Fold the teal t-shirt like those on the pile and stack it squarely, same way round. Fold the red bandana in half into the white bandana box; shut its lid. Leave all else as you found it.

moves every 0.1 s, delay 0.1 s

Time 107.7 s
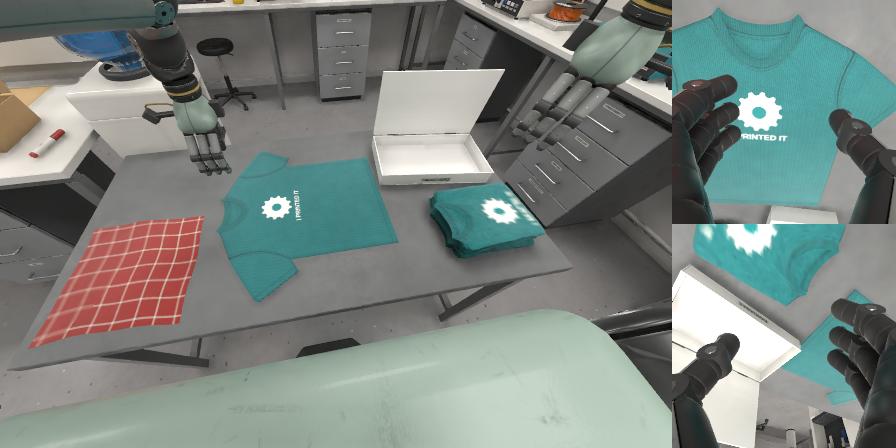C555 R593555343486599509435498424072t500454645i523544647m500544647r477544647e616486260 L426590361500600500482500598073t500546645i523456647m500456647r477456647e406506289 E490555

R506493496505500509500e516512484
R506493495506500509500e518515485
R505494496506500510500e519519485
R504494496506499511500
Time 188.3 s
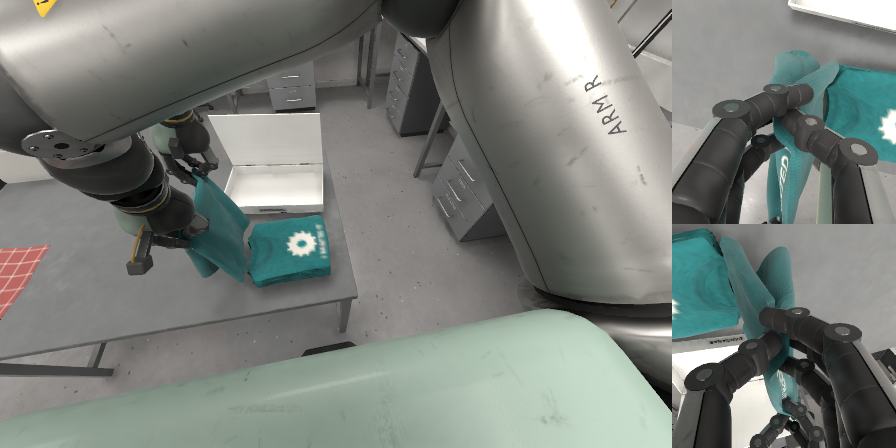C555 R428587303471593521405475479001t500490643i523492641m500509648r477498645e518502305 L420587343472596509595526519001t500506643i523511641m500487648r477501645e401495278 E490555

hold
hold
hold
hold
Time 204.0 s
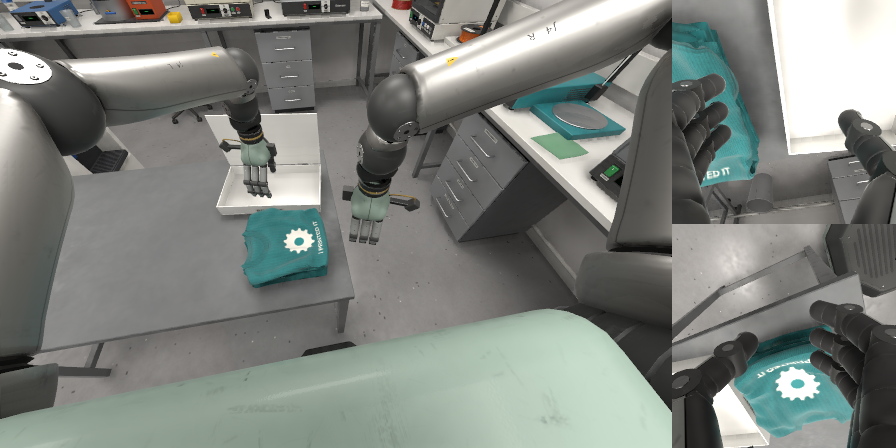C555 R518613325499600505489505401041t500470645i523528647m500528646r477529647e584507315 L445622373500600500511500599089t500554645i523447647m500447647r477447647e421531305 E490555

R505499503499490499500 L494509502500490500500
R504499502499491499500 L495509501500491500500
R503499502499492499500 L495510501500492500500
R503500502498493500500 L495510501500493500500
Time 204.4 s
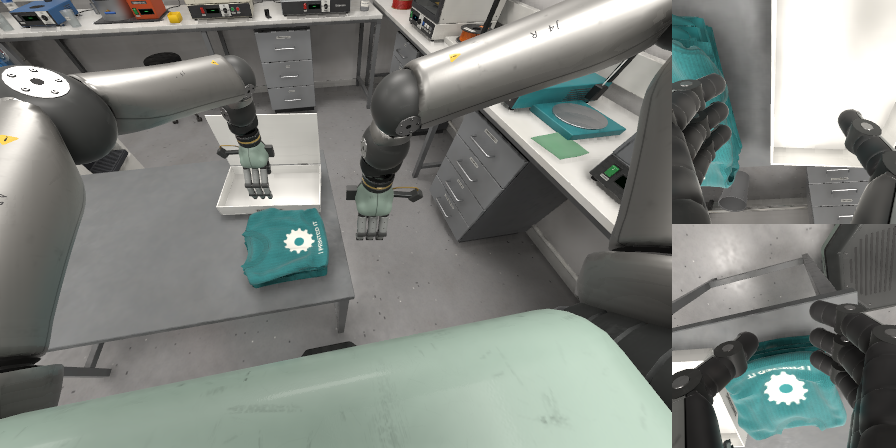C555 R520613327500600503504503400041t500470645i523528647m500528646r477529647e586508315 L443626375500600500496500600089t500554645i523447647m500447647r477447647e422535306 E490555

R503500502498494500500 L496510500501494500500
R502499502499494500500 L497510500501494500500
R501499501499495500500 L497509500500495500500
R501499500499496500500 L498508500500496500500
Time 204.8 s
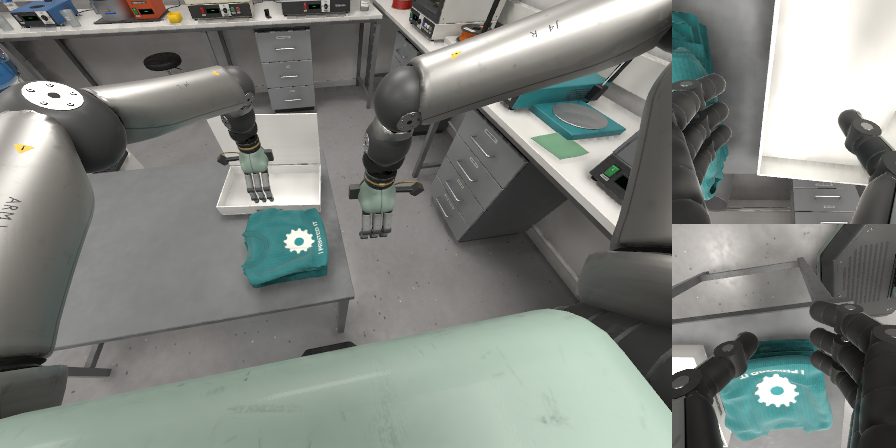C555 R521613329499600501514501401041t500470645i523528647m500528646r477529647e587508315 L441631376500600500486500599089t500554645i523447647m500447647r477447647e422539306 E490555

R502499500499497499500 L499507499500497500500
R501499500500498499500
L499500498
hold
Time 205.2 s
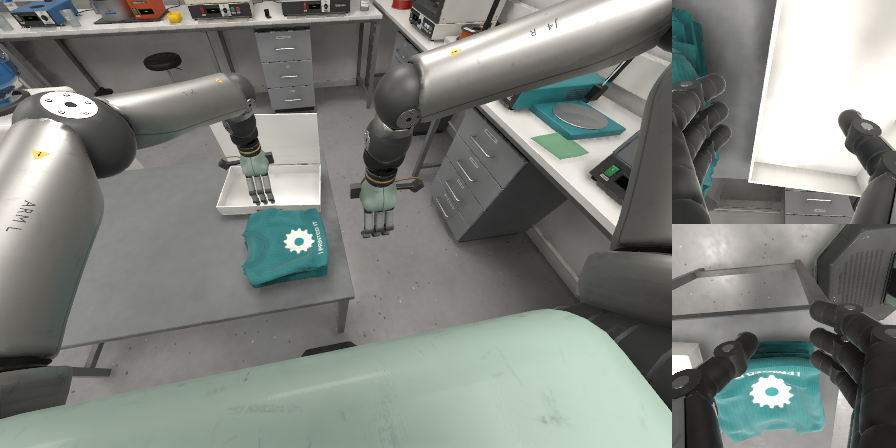C555 R521613329500600500518500402041t500470645i523528647m500528646r477529647e587508315 L440634376500600500483500598089t500554645i523447647m500447647r477447647e422540307 E490555

L500499498
hold
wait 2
R500499499 L501499499
hold
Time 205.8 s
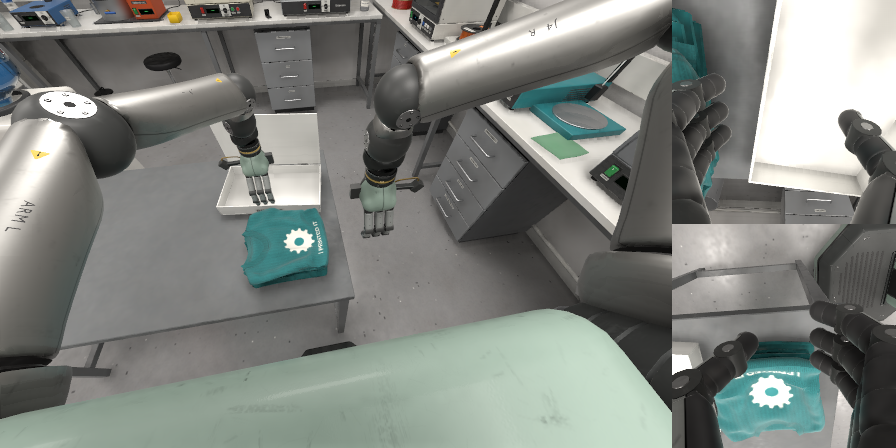C555 R521613329500600500518500402041t500470645i523528647m500528646r477529647e587508315 L441634376500600500483500598089t500554645i523447647m500447647r477447647e423540307 E490555

hold
hold
R500499499 L499502498
L499505499
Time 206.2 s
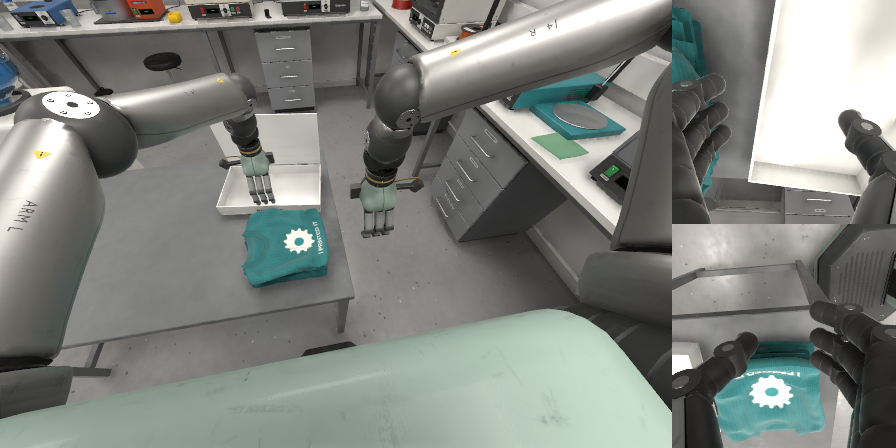C555 R521613329500600500518500402041t500470645i523528647m500528646r477529647e587508315 L441634376500600500483500599089t500554645i523447647m500447647r477447647e423540307 E490555

L500507499
L500507499
L499507499
L499507499
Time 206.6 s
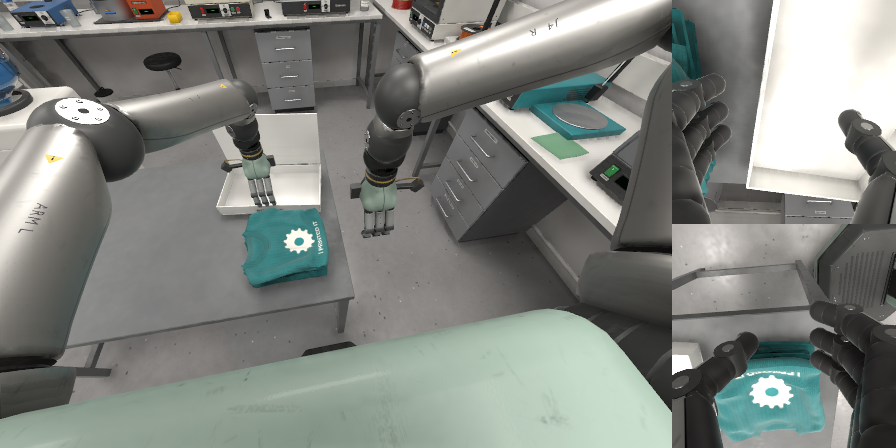C555 R521613329500600500518500402041t500470645i523528647m500528646r477529647e587508315 L441638377500600500483500599089t500554645i523447647m500447647r477447647e424543307 E490555

L500507498
L500507498
L500506496
L500506493
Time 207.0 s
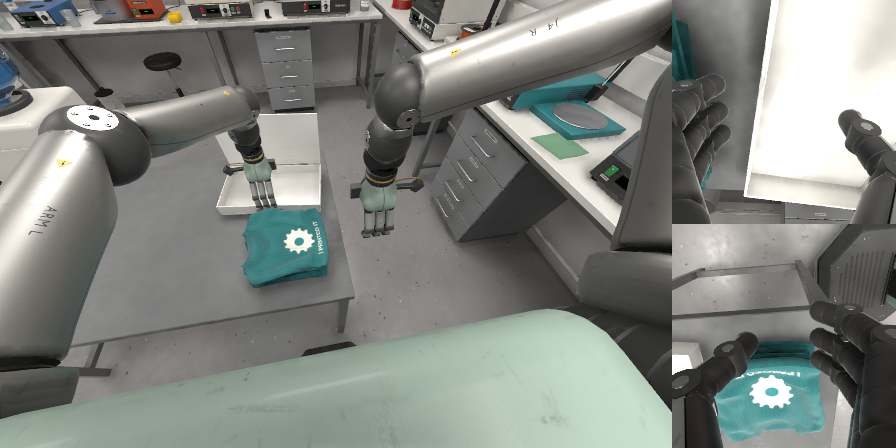C555 R521613329500600500518500402041t500470645i523528647m500528646r477529647e587508315 L441641376500600500483500599089t500554645i523447647m500447647r477447647e424545307 E490555

L501504491
L501501491
L501499491
L501499491
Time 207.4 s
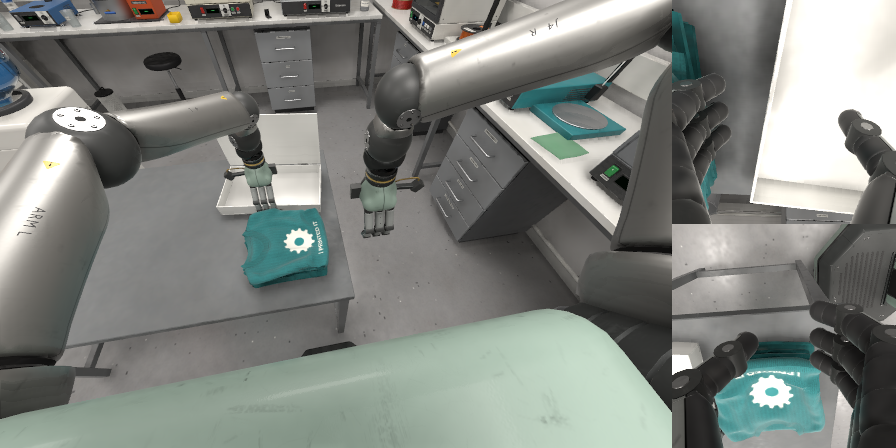C555 R521613329500600500518500402041t500470645i523528647m500528646r477529647e587508315 L441642373500600500483500599089t500554645i523447647m500447647r477447647e420544306 E490555

L501499492500499500500
L501499492
L500499492
L501499492
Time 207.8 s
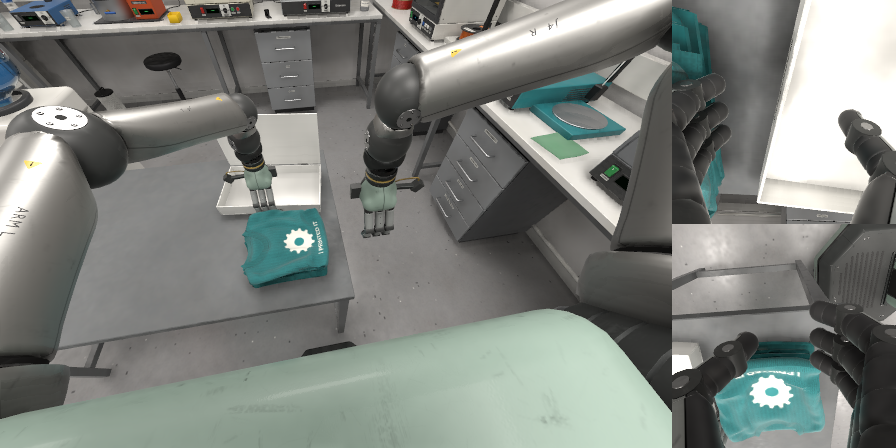C555 R521613329500600500518500402041t500470645i523528647m500528646r477529647e587508315 L442642370500600500482500598089t500554645i523447647m500447647r477447647e416544305 E490555

L501499493
L500499494
L500499494
L501499494
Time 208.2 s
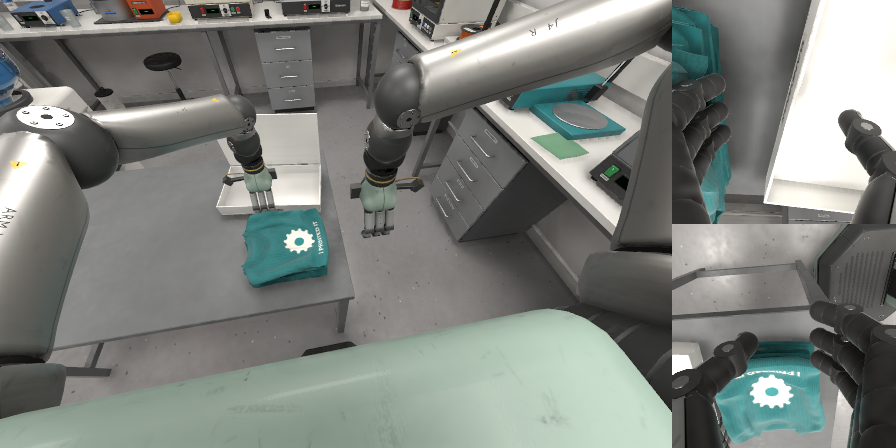C555 R521613329500600500518500402041t500470645i523528647m500528646r477529647e587508315 L442642368500600500482500598089t500554645i523447647m500447647r477447647e414543305 E490555

L501499495
L501499496
L500499497
hold
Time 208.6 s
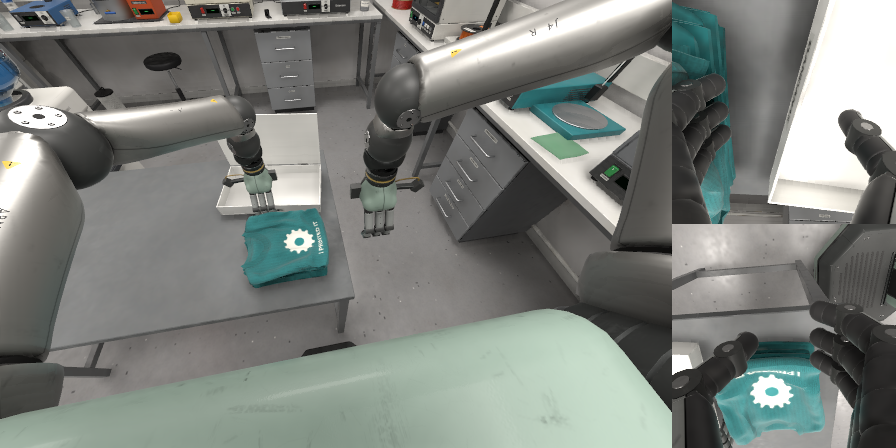C555 R521613329500600500518500402041t500470645i523528647m500528646r477529647e587508315 L442642367500600500482500598089t500554645i523447647m500447647r477447647e413543304 E490555

hold
L499498501i500500499
L499497504
L499495506
L499494505
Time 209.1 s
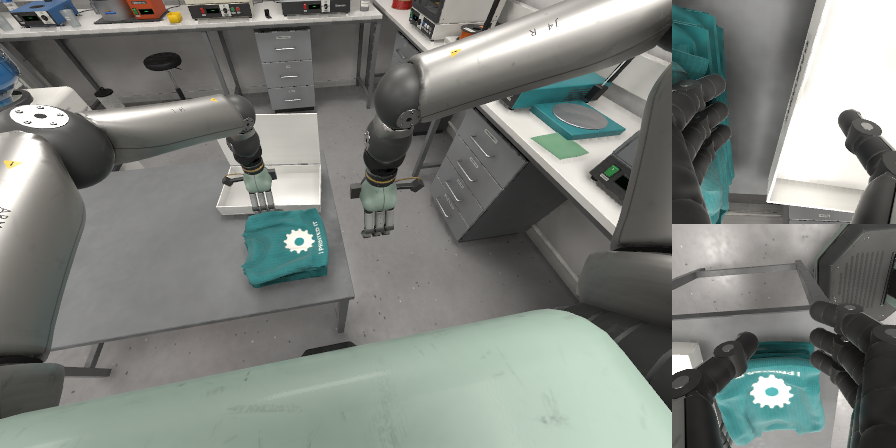C555 R521613329500600500518500402041t500470645i523528647m500528646r477529647e587508315 L442641368500600500482500598089t500554645i523448646m500447647r477447647e415543305 E490555

L499491504
L499489501
L499485499
L499482498
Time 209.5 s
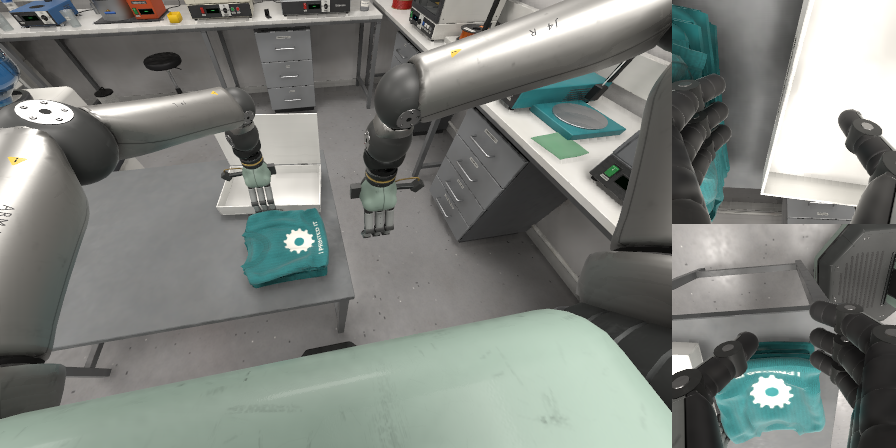C555 R521613329500600500518500402041t500470645i523528647m500528646r477529647e587508315 L442638370500600500482500598089t500554645i523447646m500447647r477447647e415540305 E490555

L499479498
L498477498
L498477498
L498477499e505481498
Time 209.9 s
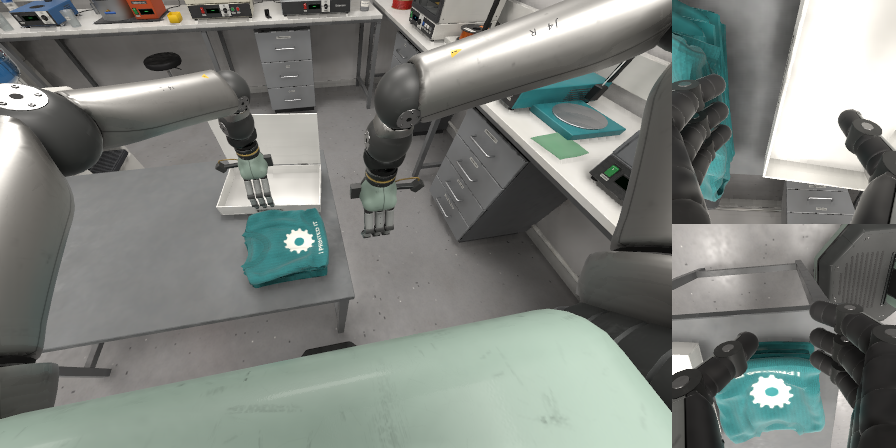C555 R521613329500600500518500402041t500470645i523528647m500528646r477529647e587508315 L441629370500600500482500598089t500554645i523447646m500447647r477447647e414535304 E490555

L498478498e506480498
L499481498e506486499
Re498498500 L499490498
L500496499
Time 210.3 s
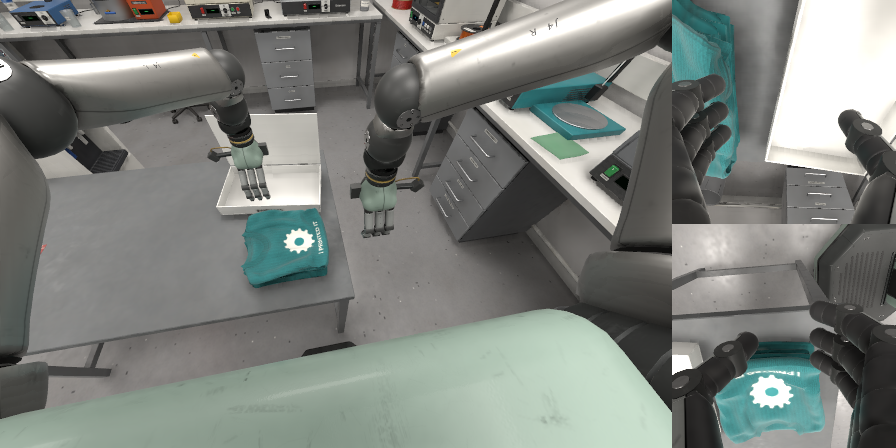C555 R521612329500600500518500402041t500470645i523528647m500528646r477529647e587507315 L441620370500600500482500598089t500554645i523447646m500447647r477447647e415528303 E490555

hold
hold
L497504493
L495508489
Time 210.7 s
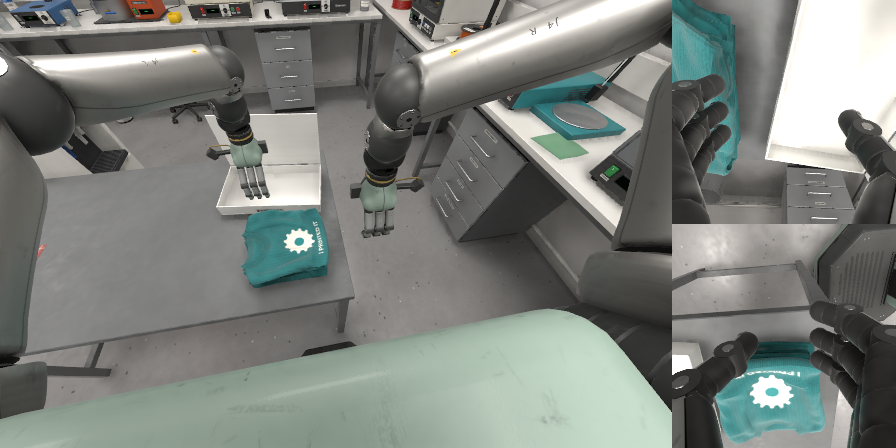C555 R521613329500600500518500402041t500470645i523528647m500528646r477529647e586507315 L441620370500600500482500598089t500554645i523447646m500447647r477447647e414528302 E490555

L494510487
L495510488
L496511490
L497511491
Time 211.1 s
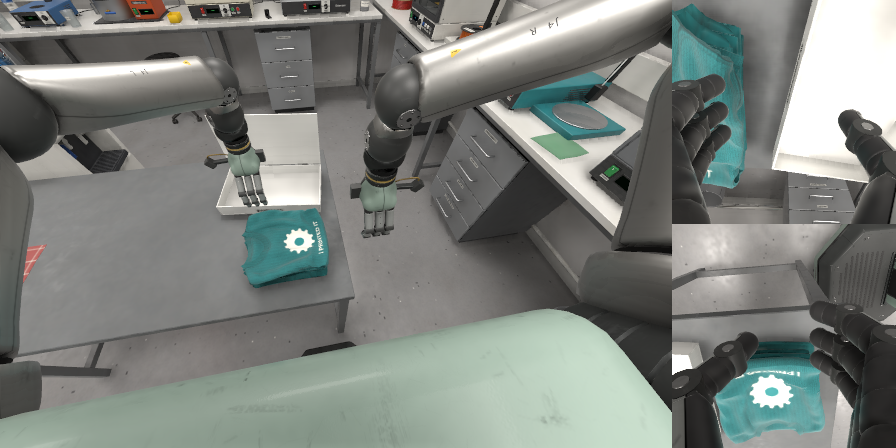C555 R522613329500600500518500402041t500470645i523528647m500528646r477529647e587507315 L439625365500600500482500598089t500554645i523447646m500447647r477447647e409530301 E490555

L498510492
L499511493
L499512494
L499513494
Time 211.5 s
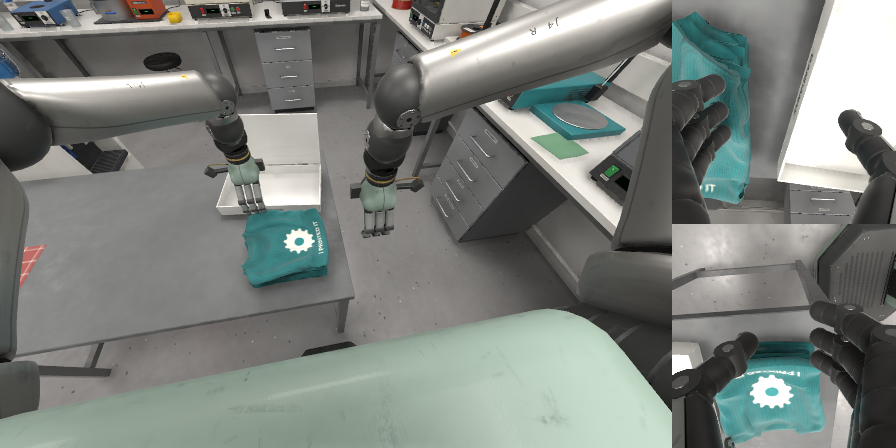C555 R521613329500600500518500402041t500470645i523528647m500528646r477529647e587507315 L438630362500600500482500598089t500554645i523447646m500447647r477447647e406533300 E490555

L500513495
L500513495
L500513495
L500511496
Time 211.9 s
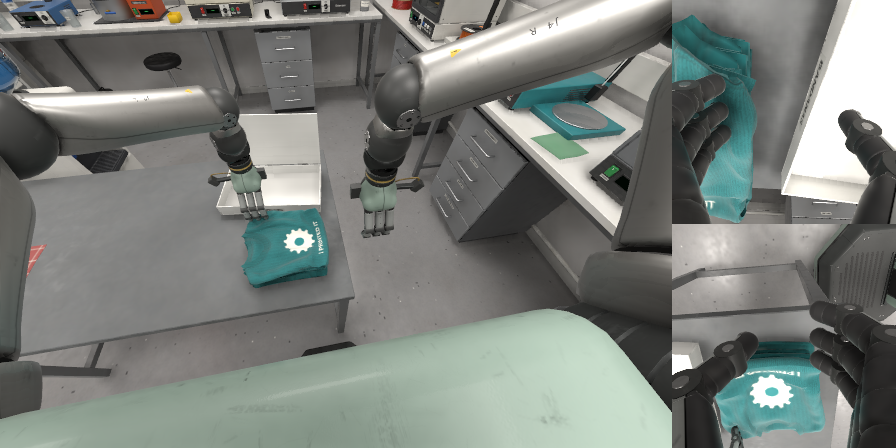C555 R521613329500600500518500402041t500470645i523528647m500528646r477529647e587507315 L438636361500600500482500598089t500554645i523447646m500447647r477447647e405536300 E490555

L500509496
L500506497i500500501
L500503498
Lr500499500
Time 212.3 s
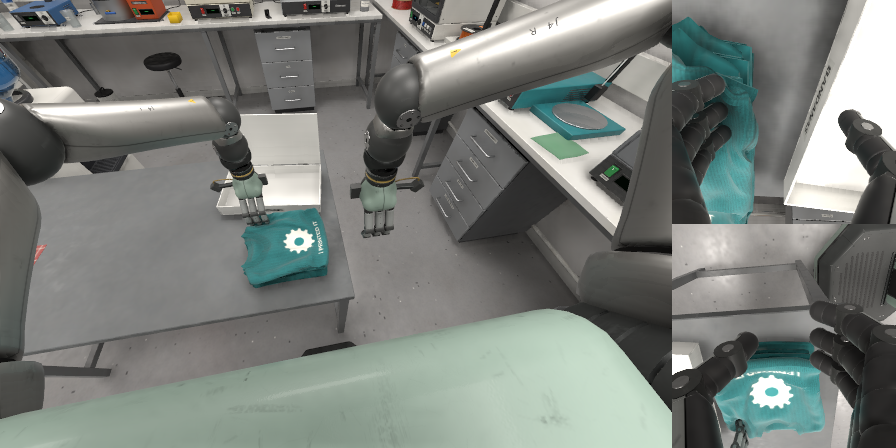C555 R521613329500600500518500402041t500470645i523528647m500528646r477529647e586507315 L438639360501600499482501598090t500554645i523447647m500447647r477448647e405538300 E490555

hold
hold
L499499499
L499496499
L498491499
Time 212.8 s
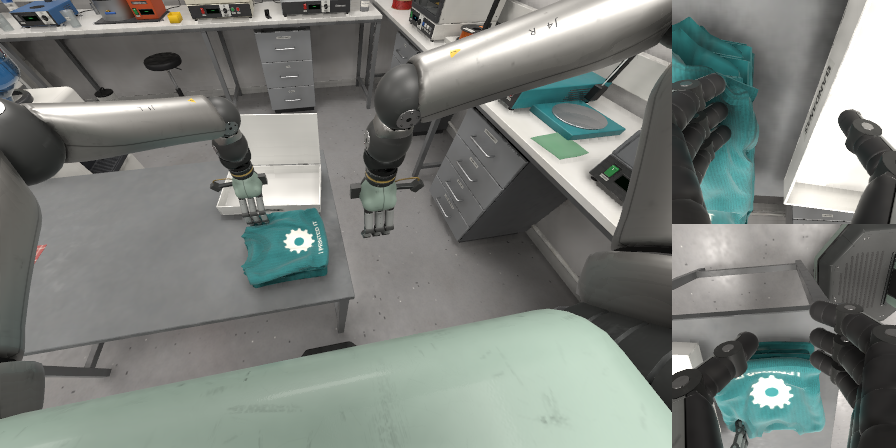C555 R521613329500600500518500402041t500470645i523528647m500528646r477529647e586507315 L437639360501600499482501598090t500554645i523447647m500447647r477447646e405537300 E490555

L498486499r500499500
L498483499
L498483499
L497483499
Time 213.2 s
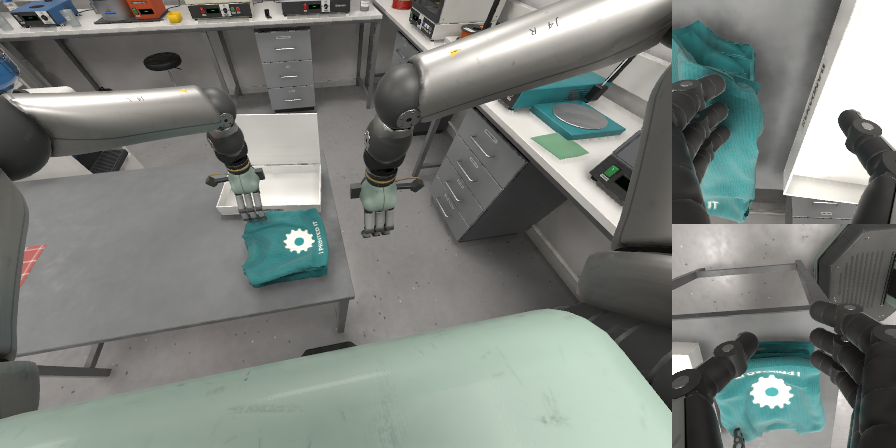C555 R521613329500600500518500402041t500470645i523528647m500528646r477529647e587507315 L437633360500600500482500598090t500554645i523447647m500447647r477447646e404534299 E490555

L497483498r500501500
L497483496
L497483493
L497483490
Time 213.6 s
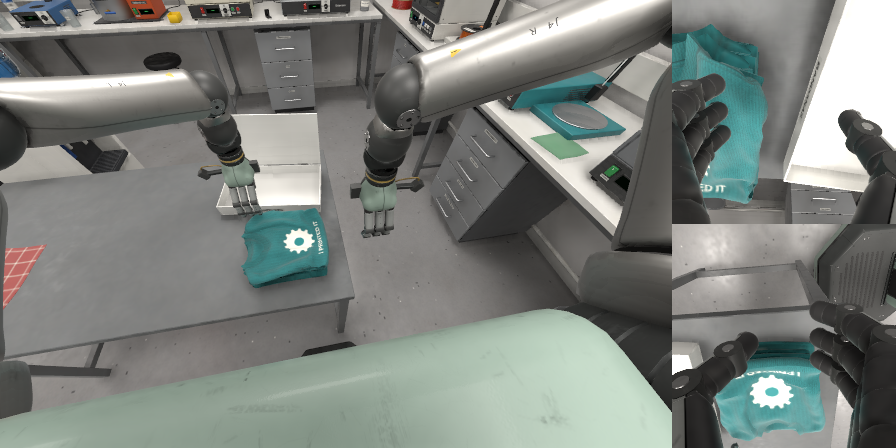C555 R521613329500600500518500402041t500470645i523528647m500528646r477529647e587507315 L435625358500600500482500598090t500554645i523447647m500447647r477447646e401530297 E490555

L497482488
L497481486e493487492
L497481484e494482490
L496480483e494480489
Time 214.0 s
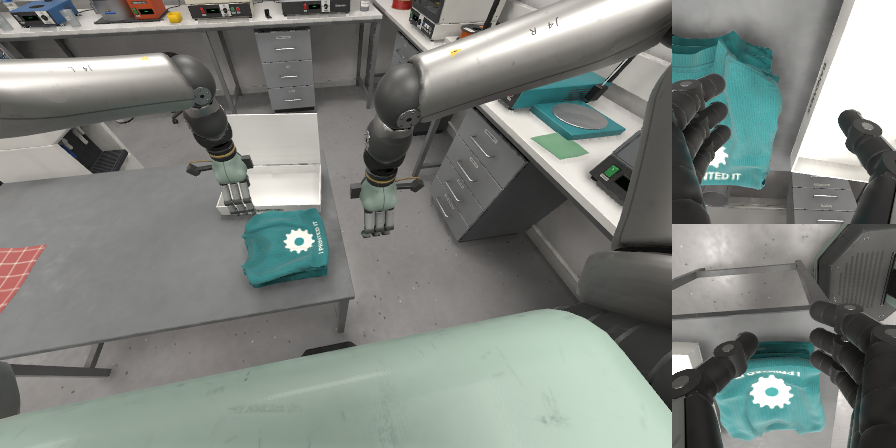C555 R522612329500600500518500402041t500470645i523528647m500528646r477529647e587507315 L434617353500600500482500598090t500554645i523447647m500447647r477447646e397523292 E490555

L496481483e494484490
L498488489
L499496495
R500500500 L500499499
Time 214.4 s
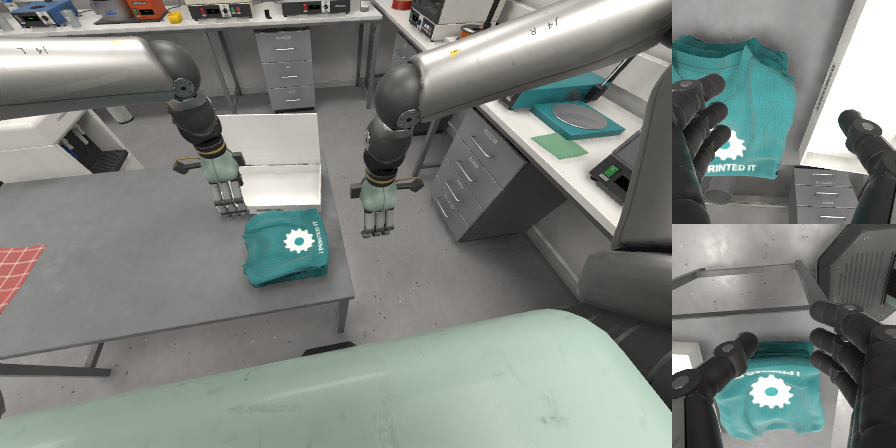C555 R521613329500600500518500402041t500470645i523528647m500528646r477529647e587507315 L433613349500600500482500598090t500554645i523447647m500447647r477447646e395519289 E490555

hold
hold
hold
hold
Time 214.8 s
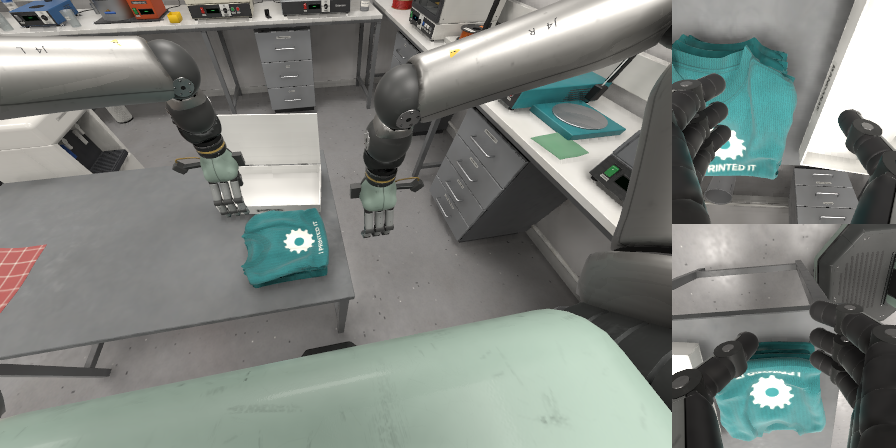C555 R521613329500600500518500402041t500470645i523528647m500528646r477529647e587507315 L433613349500600500482500598090t500554645i523447647m500447647r477447646e395519289 E490555

B500504500
B500510500
B500516500
R497499498500500500500 B500521500
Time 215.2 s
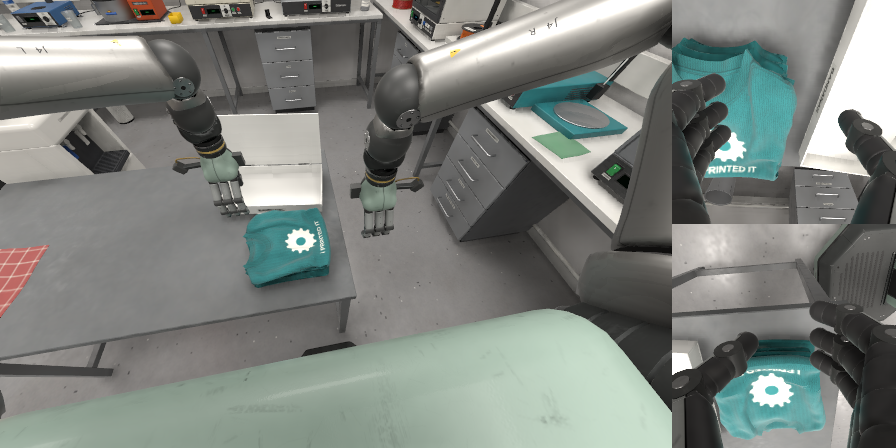C555 R521613329500600500518500402041t500470645i523528647m500528646r477529647e586507315 L433612349500600500482500598090t500554645i523447647m500447647r477447646e394519289 E490555

B500526500
B500530500
B500535500
B500540500
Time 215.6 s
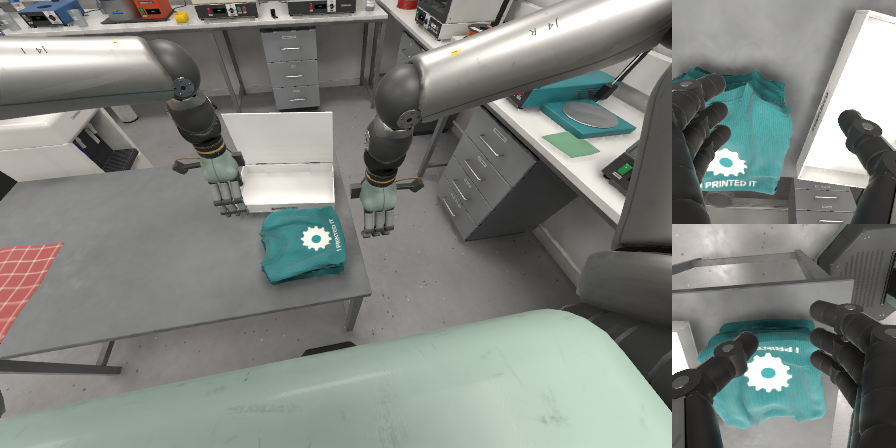C555 R521613329500600500518500402041t500470645i523528647m500528646r477529647e586507315 L433613349500600500482500598090t500554645i523447647m500447647r477447646e394519289 E490555

B500544500
B500549501
B501552501
B501557500
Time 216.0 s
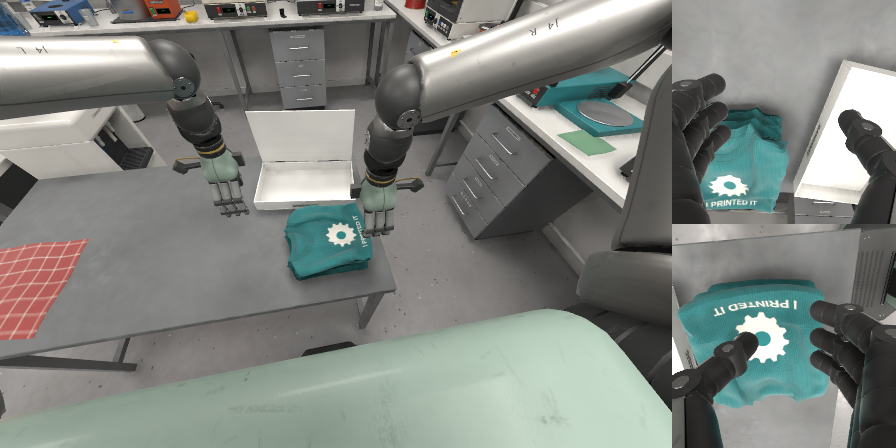C555 R521613329500600500518500402041t500470645i523528647m500528646r477529647e586507315 L433613349500600500482500598090t500554645i523447647m500447647r477447646e394519289 E490555

B501560500
B500563500
B500565500
B500569500
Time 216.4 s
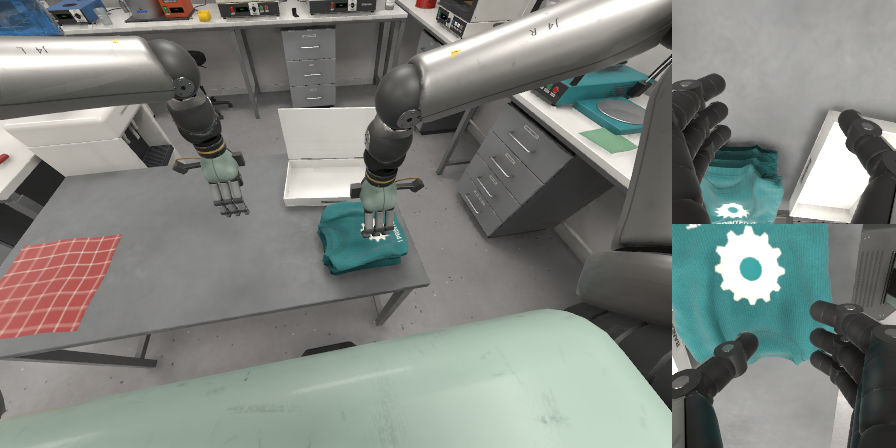C555 R521613329500600500518500402041t500470645i523528647m500528646r477529647e586507315 L433613349500600500482500598090t500554645i523447647m500447647r477447646e394519289 E490555

B500569501
B500571501
B501572500
B501575500
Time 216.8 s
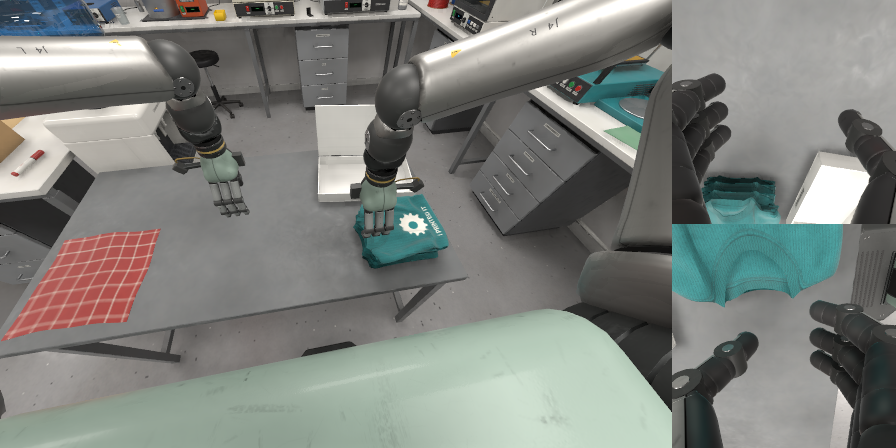C555 R521613329500600500518500402041t500470645i523528647m500528646r477529647e586507315 L433613349500600500482500598090t500554645i523447647m500447647r477447646e394519289 E490555

B500573500
B500575501
B500574500
B500574500
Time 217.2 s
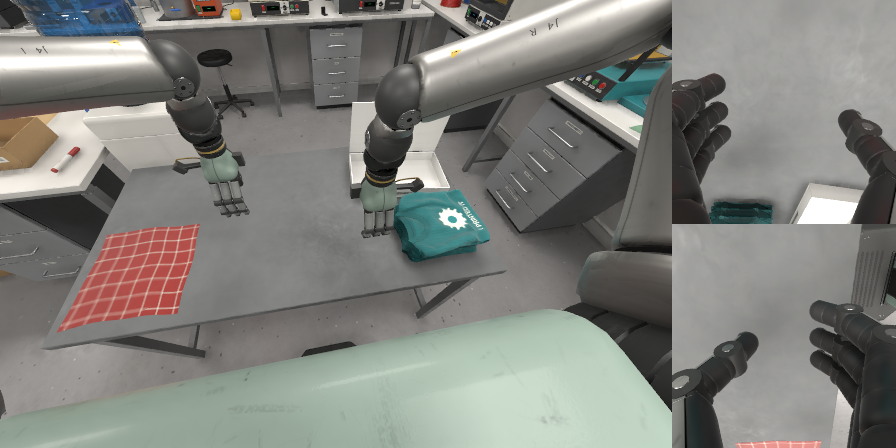C555 R521613329500600500518500402041t500470645i523528647m500528646r477529647e587507315 L433613349500600500482500598090t500554645i523447647m500447647r477447646e395519289 E490555

B500573500
B501570501
B501569501
B501567500
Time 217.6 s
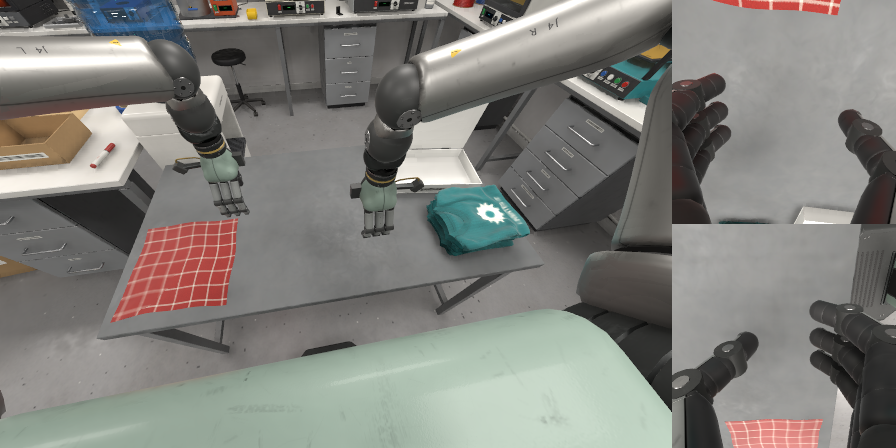C555 R522613329500600500518500402041t500470645i523528647m500528646r477529647e587507315 L433613349500600500482500598090t500554645i523447647m500447647r477447646e395519289 E490555

B500565500
B500561500
B500559501
B500556501
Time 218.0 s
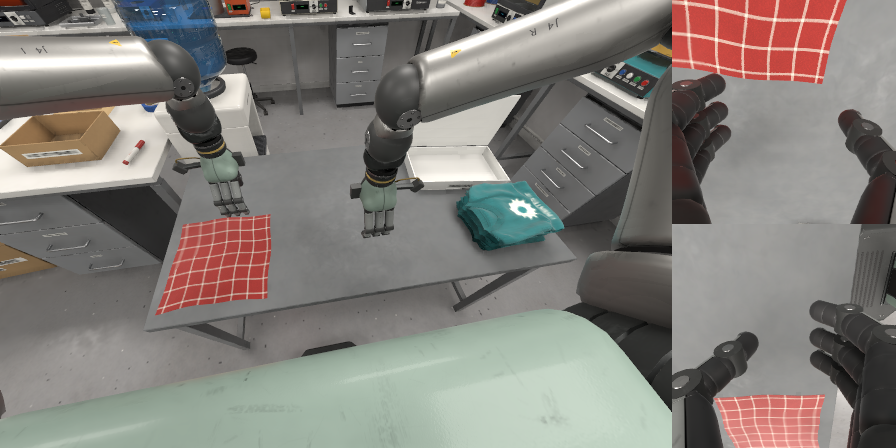C555 R522613329500600500518500402041t500470645i523528647m500528646r477529647e587507315 L433613349500600500482500598090t500554645i523447647m500447647r477447646e395519289 E490555

B500553500
B501548500
B501544500
B500539500
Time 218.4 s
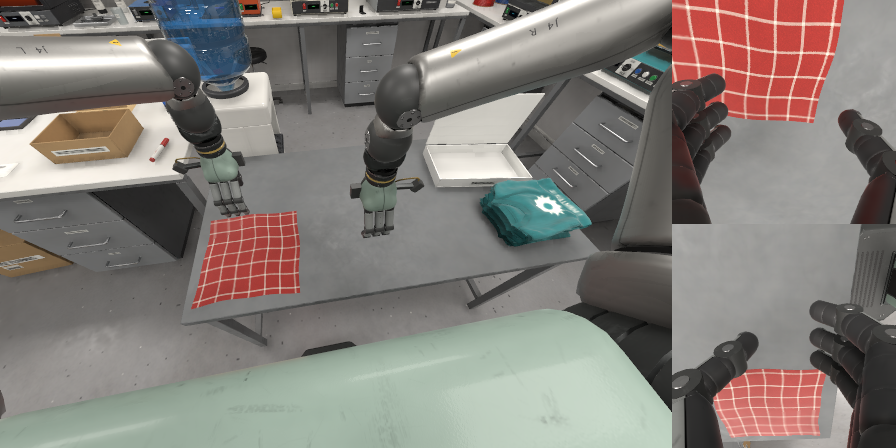C555 R522613329500600500518500402041t500470645i523528647m500528646r477529647e587507315 L433613349500600500482500598090t500554645i523447647m500447647r477447646e395519289 E490555

B500535500
B500531500
R501499499 B500525500
B500520500
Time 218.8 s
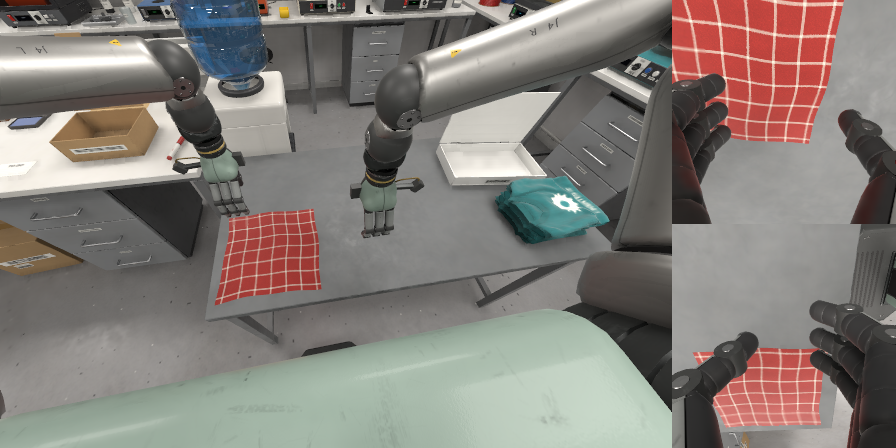C555 R522613329500600500518500402041t500470645i523528647m500528646r477529647e587507315 L433613349500600500482500598090t500554645i523447647m500447647r477447646e395519289 E490555

B500514500
B500509500
B500504500
hold
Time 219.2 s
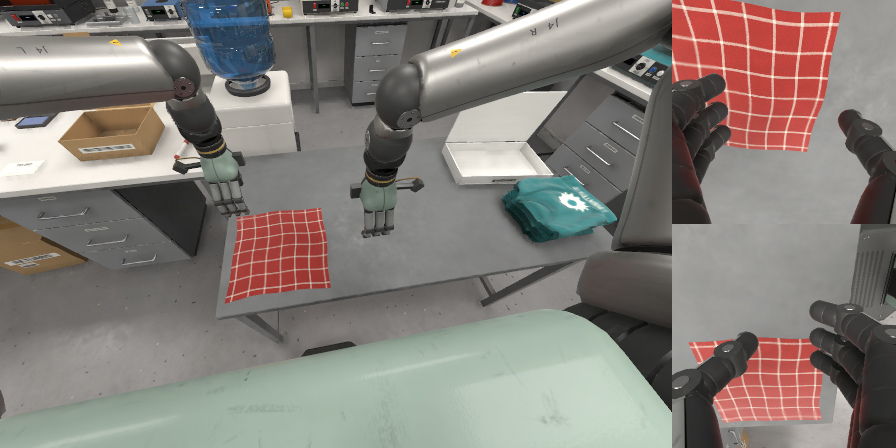C555 R522613329500600500518500402041t500470645i523528647m500528646r477529647e587507315 L433613349500600500482500598090t500554645i523447647m500447647r477447646e395519289 E490555

hold
R493503501 L499503495t500498500i500502500m500503500r500503500
R485507504t500504500i500498500m500498500r500498500 L497507491t500494500i500505500m500506500r500507500
R479510505t500501500i500499500m500499500r500499500 L495510490t500491500i500509500m500509500r500510500
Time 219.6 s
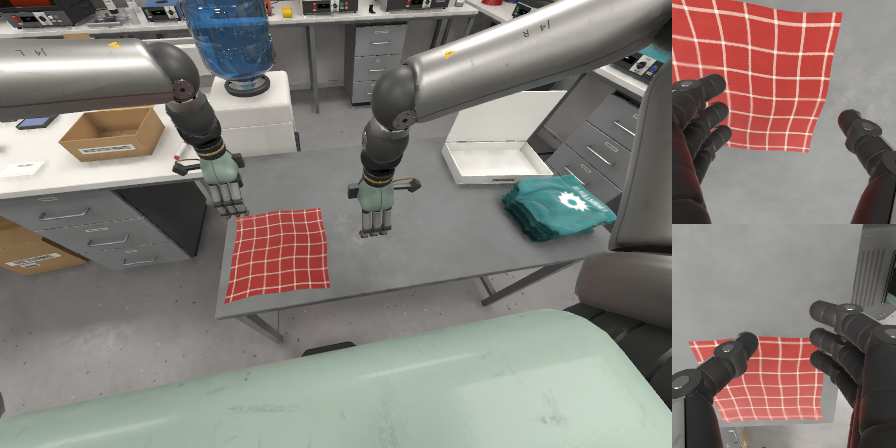C555 R518614330500600500518500402040t500470645i523528647m500528646r477529647e583508317 L432614347500600500482500598086t500553645i523449647m500449647r477450646e393519288 E490555

R478512505t500502500i500498500m500499500r500498500 L495512489t500490500i500510500m500511500r500511500
R478513506t500499500i500501500r500499500 L496513488t500492500i500511500m500511500r500511500
R477514506i500501500r500501500 L496514487t500494500i500511500m500512500r500511500
R476515506i500501500r500501500 L496515486500501500500t500494500i500512500m500512500r500512500
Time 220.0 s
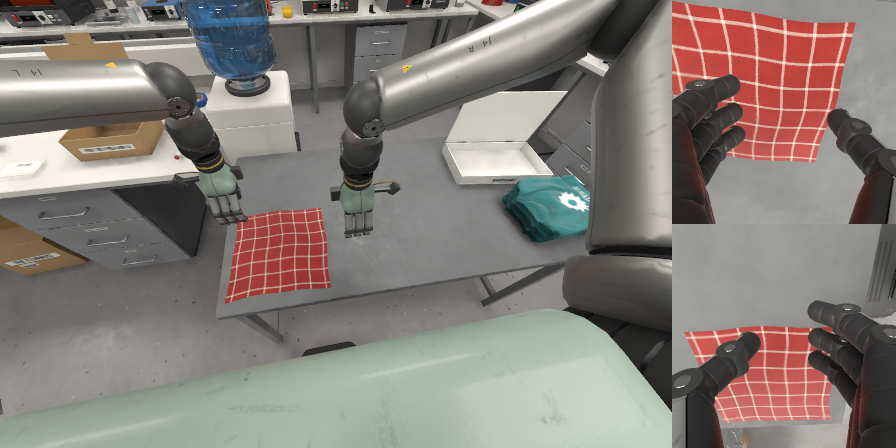C555 R509620333500600500517500402038t500471645i523528647m500527646r477527647e573512321 L431620343500600500482500598063t500544645i523462647m500462647r477463646e390522287 E490555

R475517507 L495517486t500493500i500511500m500506500r500505500
R476518507e471512508 L495518487t500491500i500505500m500505500r500505500
R477519506 L496519487t500490500i500504500m500504500r500503500
R478519506 L496519488t500497499i500503499
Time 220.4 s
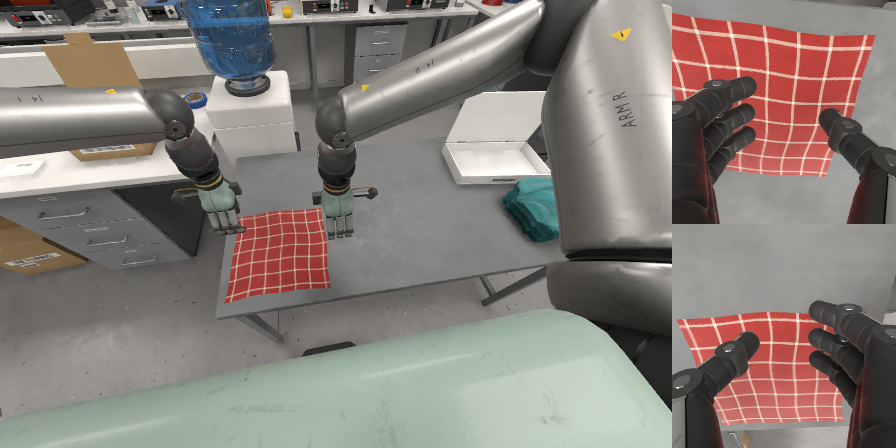C555 R498628336500600499517499402039t500471645i523528647m500527646r477528647e561517325 L429628337500600500483500599047t500535645i523471647m500470647r477470646e386527285 E490555

R480520505m500501500 L497520489t500490498i500508499m500508499r500508499
R482521504 L497520490t500497500i500501500m500501500r500501500
R484522503 L497521490t500496500i500501500m500502500r500501500
R487521503 L498522492t500500501i500497500m500497500r500497500e499510502
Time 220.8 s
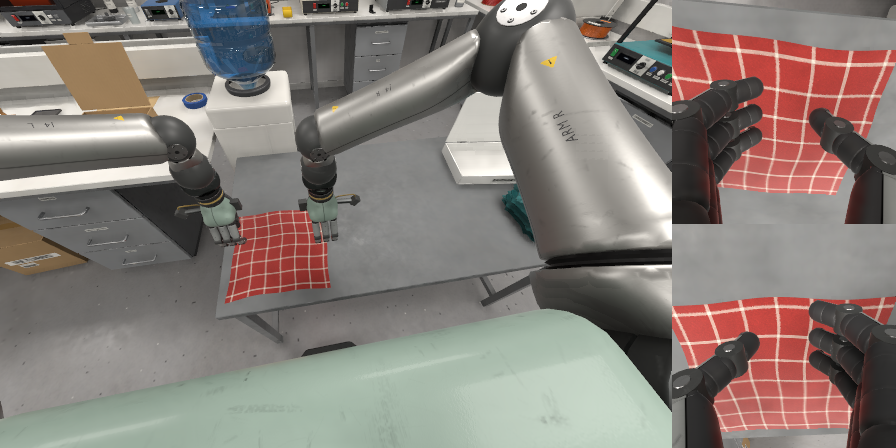C555 R489638338500600499517499402040t500471645i523528647m500528646r477528647e551525327 L427638333500600500483500599038t500530645i523475647m500474646r477474646e383532284 E490555

R488522502 L499522492m500498500
R490523501501500500500 L500522493
R492523501 L499522494
R494520501 L499521496
